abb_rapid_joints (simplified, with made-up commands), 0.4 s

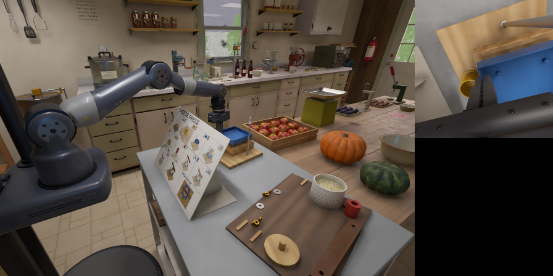R joints -12 78 26 -5 76 97, 720 118 106, 2 -9 -100, 99 11 1, 2. Torso joints 577. Base. Camera 204 -687 541, 43 79 -43, 87 -49 -1
MoveAbsJ [-11.8,77.9,25.7,-5.4,76.5,96.8], v10, fine, tool0;
g_MoveTo 2.2;
Set_torso [577.2];
Set_base [0.0,0.0,0.0];

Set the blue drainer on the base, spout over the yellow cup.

MoveAbsJ [-11.9,78.2,26.0,-5.5,75.8,97.0], v10, fine, tool0;
g_MoveTo 0.0;
Set_base [0.0,-0.1,0.0];
